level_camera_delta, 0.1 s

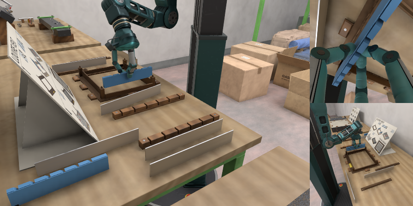R -101 321 843, 2 100 0, -56 1 83, 5, tips 0 -20 152, 6 3 152, -6 3 148. Base. Camera 399, 0 47 88, 100 -1 0

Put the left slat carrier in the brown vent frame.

R499505500500500500513t499530481i481480483m523485479 B500500500
